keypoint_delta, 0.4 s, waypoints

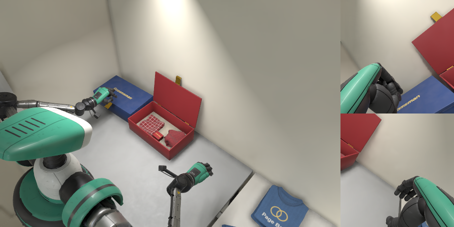R 115 1033 601, 23 94 25, 65 -34 69, 51, tips 15 14 125, 21 79 126, 4 79 125, -12 79 121, -28 81 110. L -324 1023 1105, 49 67 56, -44 74 -50, 0, tips 22 -44 80, 17 -47 124, 6 -43 74, -10 -40 66, -22 -39 60. Base. Camera 1205, -1 73 69, 100 1 0

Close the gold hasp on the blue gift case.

R500500500503499503497502497t500500499i500500500r500500500l500500500 L451536501495498506494498506t500500500i500499500m500500500r500500500l500500500 B500500500
